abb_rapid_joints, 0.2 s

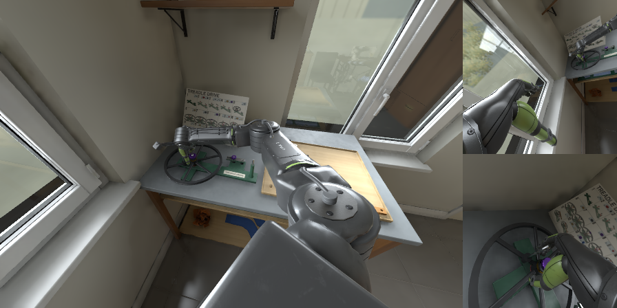R joints 72 45 -84 78 44 -66 71, 620 -330 83, -1 -2 -100, 88 -47 0, 49, tips 15 15 124, 24 79 126, 6 79 125, -10 40 66, -22 39 59. L joints 115 84 -30 130 -54 102 -142, 207 272 499, 23 -11 -97, -87 43 -26, 96, tips 15 12 123, 21 -106 124, 4 -106 125, -13 -107 122, -28 -104 102. Torso joints 401. Base. Head -48 42. Camera 78 -61 617, 50 -55 -67, -74 -67 0
T_ROB_R: MoveAbsJ [72.4,45.2,-84.1,77.7,43.5,-66.2,70.8], vmax, fine, tool0;
T_ROB_R: g_MoveTo 49.5;
T_ROB_R: Set_thumb [15.2,14.5,124.4];
T_ROB_R: Set_index [23.9,78.9,125.6];
T_ROB_R: Set_middle [6.0,79.1,125.1];
T_ROB_R: Set_ring [-9.8,40.4,66.4];
T_ROB_R: Set_little [-21.6,39.3,59.1];
T_ROB_L: MoveAbsJ [115.1,84.4,-30.3,130.0,-53.9,102.2,-142.4], vmax, fine, tool0;
T_ROB_L: g_MoveTo 96.0;
T_ROB_L: Set_thumb [15.1,12.0,123.1];
T_ROB_L: Set_index [21.1,-105.7,124.2];
T_ROB_L: Set_middle [4.0,-106.2,125.3];
T_ROB_L: Set_ring [-12.6,-106.9,121.5];
T_ROB_L: Set_little [-28.2,-104.4,102.2];
Set_torso [401.3];
Set_base [0.0,0.0,0.0];
Set_head [-47.9,42.0];

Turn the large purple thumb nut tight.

T_ROB_R: MoveAbsJ [71.2,50.4,-83.7,83.3,43.0,-66.1,71.5], vmax, fine, tool0;
T_ROB_R: g_MoveTo 49.0;
T_ROB_R: Set_thumb [15.1,14.7,124.5];
T_ROB_R: Set_index [23.7,78.3,125.5];
T_ROB_R: Set_middle [6.1,78.7,125.1];
T_ROB_R: Set_ring [-9.8,41.0,66.0];
T_ROB_R: Set_little [-21.0,39.1,58.3];
T_ROB_L: MoveAbsJ [115.3,84.3,-30.2,130.1,-53.7,102.4,-142.2], vmax, fine, tool0;
Set_base [0.1,0.1,0.0];
